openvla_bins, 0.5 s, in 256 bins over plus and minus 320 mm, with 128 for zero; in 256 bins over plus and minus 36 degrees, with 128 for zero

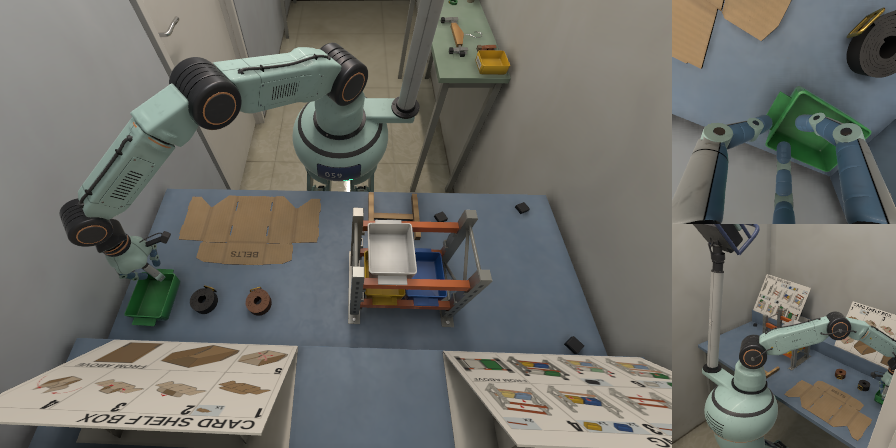R -491 127 836, 2 52 85, -5 85 -52, 32, tips 0 -24 147, 21 12 146, -21 12 146. Base. Camera 842, -2 -52 -86

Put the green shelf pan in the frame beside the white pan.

128 131 133 128 128 128 40 128 131 128 127 127 128 130 127 128 128 128 128
